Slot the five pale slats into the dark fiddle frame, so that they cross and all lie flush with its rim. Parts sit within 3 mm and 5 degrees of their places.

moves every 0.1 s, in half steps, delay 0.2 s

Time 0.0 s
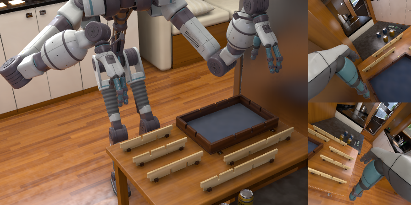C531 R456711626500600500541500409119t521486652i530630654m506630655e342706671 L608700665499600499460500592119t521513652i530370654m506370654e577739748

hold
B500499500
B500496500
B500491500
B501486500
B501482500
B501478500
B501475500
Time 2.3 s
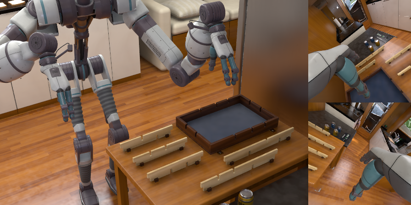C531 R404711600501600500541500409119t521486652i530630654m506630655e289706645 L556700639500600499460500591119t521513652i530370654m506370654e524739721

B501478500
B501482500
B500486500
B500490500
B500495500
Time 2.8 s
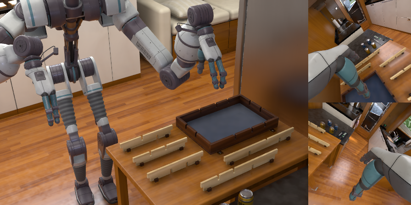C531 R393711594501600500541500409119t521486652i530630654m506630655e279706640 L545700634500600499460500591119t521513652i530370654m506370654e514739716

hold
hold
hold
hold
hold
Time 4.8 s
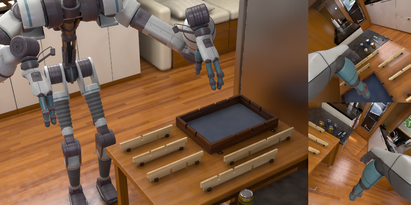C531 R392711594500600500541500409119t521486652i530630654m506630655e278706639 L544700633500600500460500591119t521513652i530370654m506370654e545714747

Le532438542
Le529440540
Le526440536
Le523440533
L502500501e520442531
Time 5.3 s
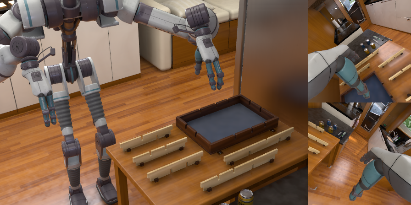C531 R392711594500600500541500409119t521486652i530630654m506630655e278706639 L543700633500600500460500591119t521513652i530370654m506370654e553698757

Le517442527
Le515444526
Le513448523
Le510448519
Le509450518
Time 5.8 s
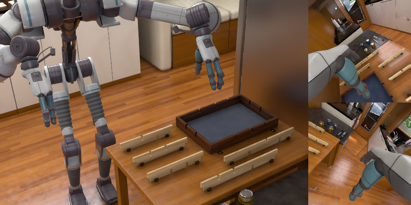C531 R392711594500600500541500409119t521486652i530630654m506630655e278706639 L544700633500600500460500591119t521513652i530370654m506370654e558684764

Le507454517
Le504468514
hold
hold
hold
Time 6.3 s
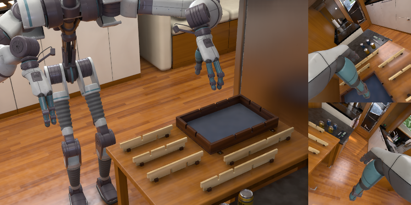C531 R392711594500600500541500409119t521486652i530630654m506630655e278706639 L543700633500600500460500591119t521513652i530370654m506370654e559674767

L491512495t500497501i500503501m500503500
L479526489498498499500t500494501i500506501m500507500
L460544481t500491501i500509501m500510500
L448554475498496499500t500490500i500510500m500511500e496518473
L439568470t500490500i500510500m500511500e494524465
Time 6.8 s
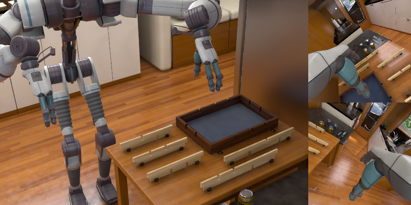C531 R392711594500600500541500409119t521486652i530630654m506630655e278706639 L541704632500600499459501591113t522509653i530375655m506375654e559676765

L435572468498496499500t500489500i500510500m500511500e492530460
L431574468498496499500t500489500i500510500m500511500e489536456
L433574469498496499500t500488500i500511500m500511500e487538452
L431574468498496499500t500489500i500511500m500511500e483538450
L433576469498496499500t500489500i500511500m500511500
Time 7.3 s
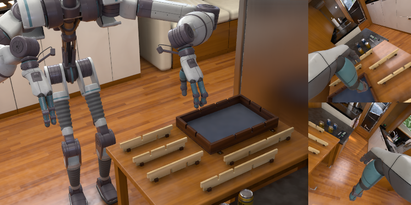C531 R392711594500600500541500409119t521486652i530630654m506630655e278706639 L526720624500600498456502590084t522494653i530390655m506390654e557683756

L433574469498496499500t500490500i500511500m500511500
L433576469498496499500t500491500i500511500m500511500
L434574467496494498500t500491500i500511500m500511500
L433572469t500491500i500506500m500505500e472542447
L438566472498496499500t500491500i500506500m500505500
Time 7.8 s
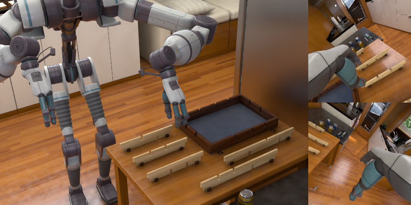C531 R392711594500600500541500409119t521486652i530630654m506630655e278706639 L508739616501600497452503588050t522478653i530407655m506407655e552694743

L449556477t500498499i500504499
L464540483498498499500t501488497i500512497m500507498
L478524491t500499500i500501500m500502500
L488512496t500498500i500501500m500501500
Lt500490498i500506499m500504499
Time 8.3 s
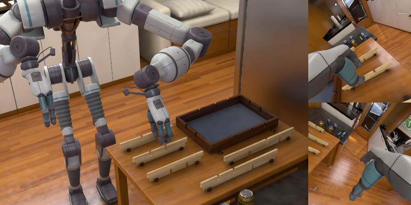C531 R392711594500600500541500409119t521486652i530630654m506630655e278706639 L494755609502600496449505586025t522465652i530421653m506418654e544705731

Lt499502500i500498500m500499500
Lt499503501i500496501
hold
Lt500503501
L500512500t500498500i500503500m500503500
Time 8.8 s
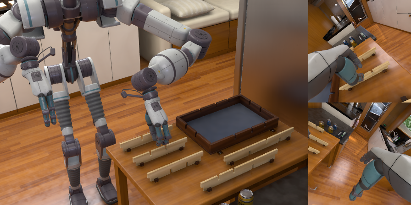C531 R392711594500600500541500409119t521486652i530630654m506630655e278706639 L493756609502600495449505586027t521465652i530418654m506417654e544705731

L499534497t500495500i500505500m500504500
L497554496500498500500i500505500e492518498
L498558499t500496500i500505500m500504500
L498550499t500497500i500505500m500504500
L499538502t500497500i500505500m500504500
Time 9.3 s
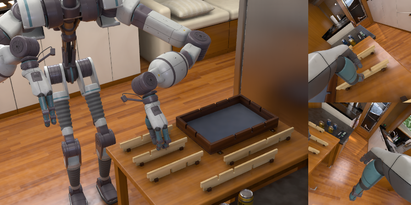C531 R392711594500600500541500409119t521486652i530630654m506630655e278706639 L493762608502600496449505586021t521463653i530421655m506420654e543707731

L500522500t500497500i500505500m500504500
L500512500t500497500i500506500m500504500
Lt500497500i500506500m500504500
Lt500496500i500506499m500504500
L500500500t500501500i500505499m500504500
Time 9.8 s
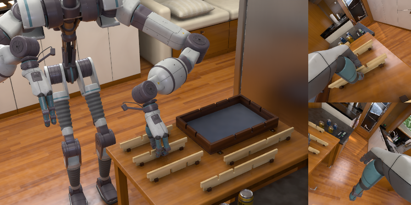C531 R392711594500600500541500409119t521486652i530630654m506630655e278706639 L492771608502600495449505586009t521458653i530430655m506427654e541711731

Li500501499m500504500
Lm500504500
Lm500504500
Lt501493498i500504499m500500499
Lt501487497i500508498m500501499
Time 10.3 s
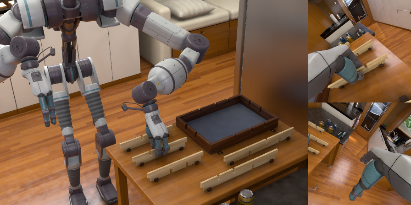C531 R392711594500600500541500409119t521486652i530630654m506630655e278706639 L492771608502600495449505586006t521459653i530433654m506432654e541711731

Lt502482495i500511497m500503498
Lt501484495i499510496
Li499512495m500506497
L500492500
L500478500
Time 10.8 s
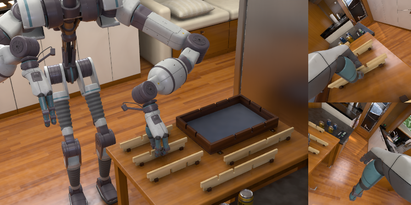C531 R392711594500600500541500409119t521486652i530630654m506630655e278706639 L492771608502600495448505586003t521456653i530433655m506432654e541711731

L500456500
L500438500e510468494
L506430506500506500500
L519434515500514500500
L540454531503526499500
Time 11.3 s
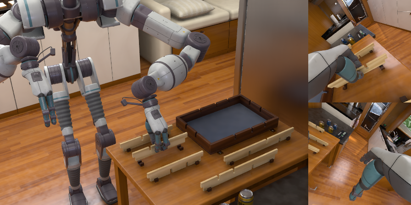C531 R392711594500600500541500409119t521486652i530630654m506630655e278706639 L492763608502600495449505586003t521457653i530434654m505433654e543708731

L560468545503540499500
L576486558504550502500e547446607
L583494565503556504500e543442616
L585494566501558503500
L582496564501556503500e525446597
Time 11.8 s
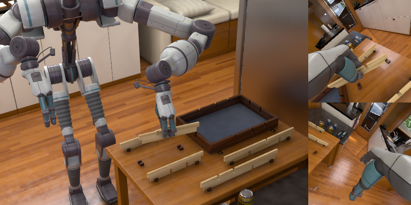C531 R392711594501600500541500409119t521486652i530630654m506630655e278706639 L504752617502600496474504596003t521457653i530434654m505433654e552697747

L577500559501552503500e518450577
L575500556501550503500e511462565
L573500555502548501500e506476553
L575502556502548501500e503486542
L575502556501550503500e501494532
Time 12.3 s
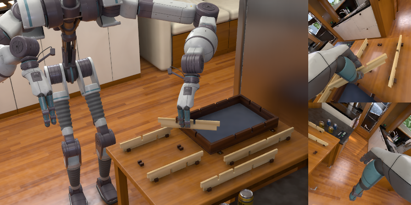C531 R392711594501600500541500409119t521486652i530630654m506630655e278706639 L526751634499600496527504596003t521457653i530434654m505433654e558683773

L576504556501552503500e500498525
L580508563501556503500
L580512563501556503500
L576518558499552502500
L561524548502544501500
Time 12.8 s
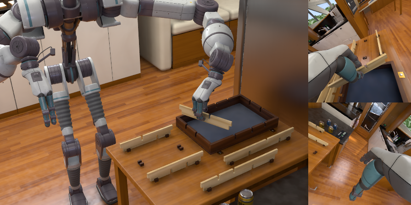C531 R392711594501600500541500409119t521486652i530630654m506630655e278706639 L545752649497600496567505574003t521457653i530434654m505433654e558683779

L543520534502530501500
L526514519503518499500
L511508508503508499500
hold
hold
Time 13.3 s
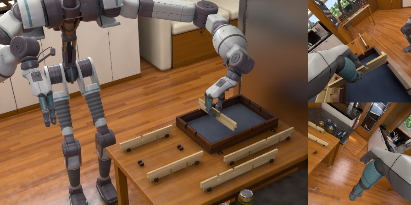C531 R392711594500600500541500409119t521486652i530630654m506630655e278706639 L557757659495600497586506551003t521457653i530434654m505433654e558685777

hold
L498500499499498502500
L496502495500498504500
L496508498501498503500
L498514499
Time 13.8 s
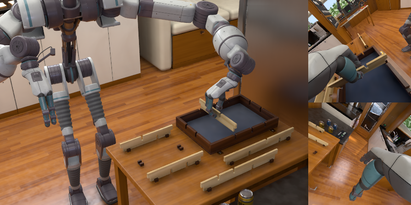C531 R392711594500600500541500409119t521486652i530630654m506630655e278706639 L557757659494600497585507552003t521457653i530434654m505433654e558686776

L500522500
L500528500e499500497
L500528500
L500522500
L500516500
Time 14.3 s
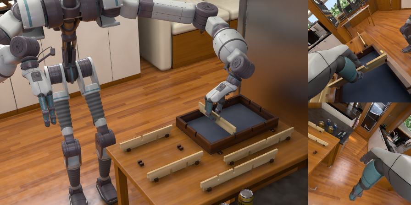C531 R392711594500600500541500409119t521486652i530630654m506630655e278706639 L557762658494600497585507552003t521457653i530434654m505433654e558687775

L500512500
L500510500
L500510500
hold
hold
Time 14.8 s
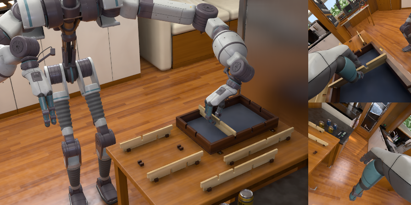C531 R392711594500600500541500409119t521486652i530630654m506630655e278706639 L556766658494600497585507552003t521457653i530434654m505433654e557688775

hold
L499502502496500498500
L499506502493500496500
L501512503493500496500
L499514502495500497500
L499514502
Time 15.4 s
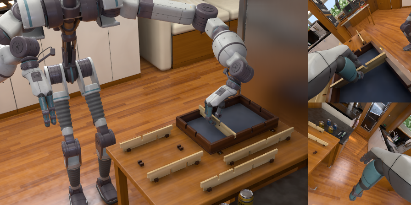C531 R392711594500600500541500409119t521486652i530630654m506630655e278706639 L557767658495600494585507552003t521457653i530434654m505433654e557688776

L499514502
L500510500
L500506500
L500504500
hold
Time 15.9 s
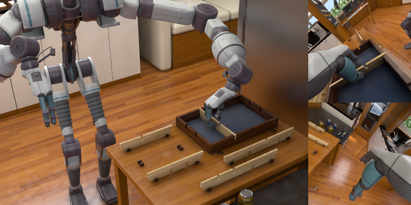C531 R392711594500600500541500409119t521486652i530630654m506630655e278706639 L557770658496600493585507552003t521457653i530434654m505433654e557689777

hold
L500498500t501492498i500506498m500502499
L500496500t500499500i500501500m500501500
L500492500t500501500i500499500m500499500
L500488500
L500476500t500500499i500499499m500499499
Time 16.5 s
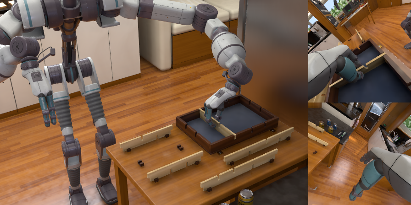C531 R392711594500600500541500409119t521486652i530630654m506630655e278706639 L556770658496600493585507552005t521458653i530433655m505432654e557689777

L500464496500498500500t500501500i500499500m500499500
L503448481500490500500t500505500i500494500m500495500
L507442465502480501500t501509500i500488500m500489501
L513452441502468501500t501510500i500486500m500487501e503486477
L518472419502456501500t500506500e501492464
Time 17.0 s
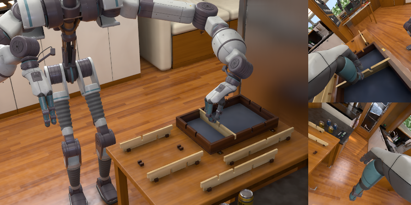C531 R392711594500600500541500409119t521486652i530630654m506630655e278706639 L557759655496600493581507558016t521463653i530427654m505427654e558686777

L519486404502448501500t500502500e499500454
L521494396502442501500t500499500e499502447
L522498394500440500500e497502442
L523496392498440499500e494500438
L523498392498440499500e493496433
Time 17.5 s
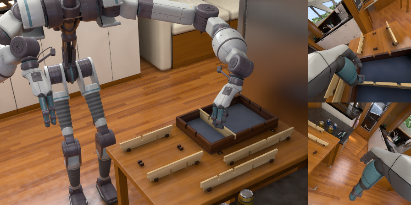C531 R392711594500600500541500409119t521486652i530630654m506630655e278706639 L562755631497600495546506588031t521468653i530417654m505417655e557686764

L521502393499440497500e490494425
L521502391499440497500e485494417
L522500390499440497500e480492410
L523504392499440497500e473498402
L522504394497442496500e466498398
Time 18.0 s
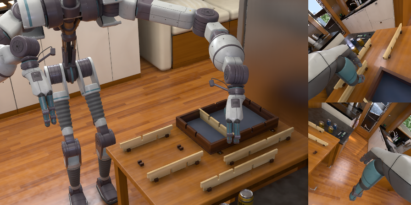C531 R392711594500600500541500409119t521486652i530630654m506630655e278706639 L569755603499600496494504600030t521468653i530417654m505417655e554684743

L519504404497448496500e461498402
L516506418497454496500e460502409
L513508441499466497500e466504432
L509506462500478496500
L505504482
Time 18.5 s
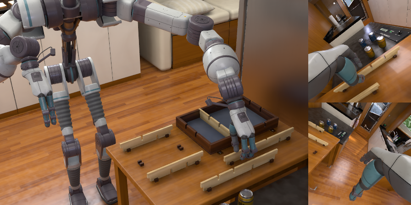C531 R392711594500600500541500409119t521486652i530630654m506630655e278706639 L573755580501600496453504588030t521468653i530417654m505417655e544685719

L502502496499496497500
hold
hold
hold
hold
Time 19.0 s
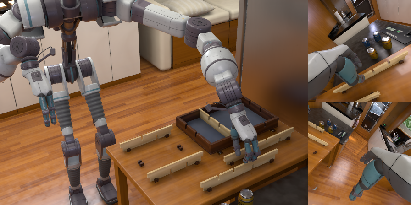C531 R392711594500600500541500409119t521486652i530630654m506630655e278706639 L574756578502600495449505586030t521468653i530417654m505417655e543685716

L501502498
L501502498
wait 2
L498524499t500499500i500501500m501502500
L496546498t500496500i500504500m501506500
L498560499
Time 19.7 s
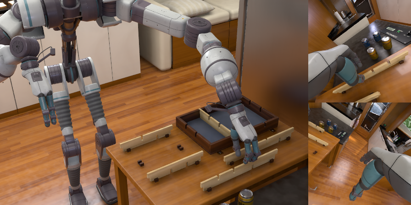C531 R392711594500600500541500409119t521486652i530630654m506630655e278706639 L574756578502600495449505586030t521468653i530417654m505417655e542686716

L501554498t500496500i500504500m500506499
L502544501t500497500i500505500m500506499
L500530500t500497500m500505500
L500514500t500497500i500505500m500504500
L499510502t500497500i500505500m500504500
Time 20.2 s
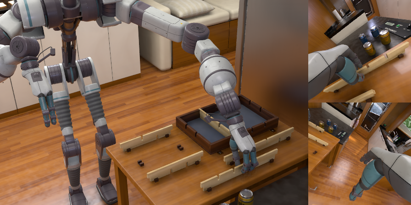C531 R392711594500600500541500409119t521486652i530630654m506630655e278706639 L574770578502600496449505586018t522463653i530423655m506426654e540692714

Lt500497500i500505500m500505500
Lt500496500i500505500
Li500505500m500505500
Lt500499500i500505500m499500500
Li500502500m500501500
